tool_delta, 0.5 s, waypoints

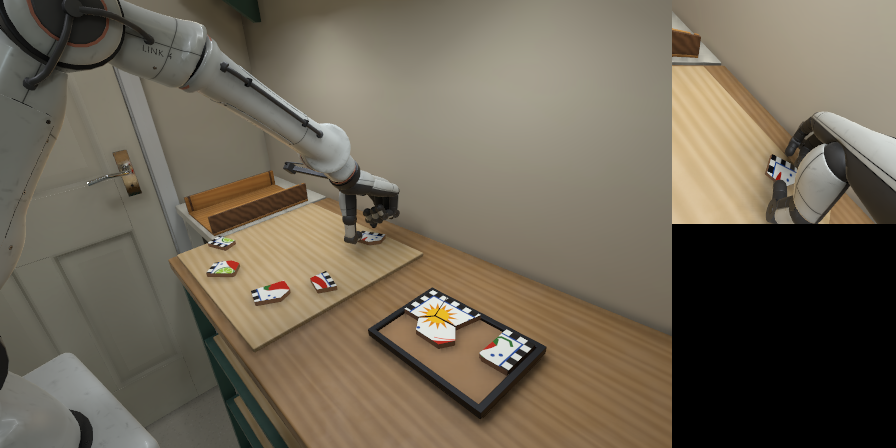R 27 428 809, 3 100 3, 61 -4 79, 29, tips 23 32 154, 24 102 157, 9 62 105, -14 57 94, -30 55 84. Base. Camera 455, -5 44 90, 99 11 0

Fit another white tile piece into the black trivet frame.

R500502512500500500501t500501500m500500499r500500500l500500500 B500500500
